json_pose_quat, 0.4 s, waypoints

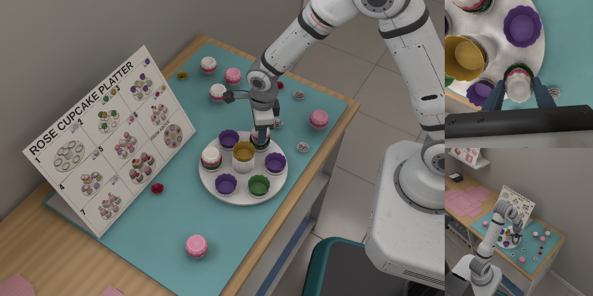R 501 -66 83, -1 0 -100, 41 -91 0, 46. Camera 325 736 1096, 20 -56 -80, -95 -32 -1
{"arm": {"position": [0.501, -0.066, 0.083], "rotation": [0.000, -0.978, -0.209, 0.006], "gripper": 0.046}}

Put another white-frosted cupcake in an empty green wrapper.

{"arm": {"position": [0.501, -0.065, 0.069], "rotation": [-0.004, -0.978, -0.208, 0.005], "gripper": 0.045}}
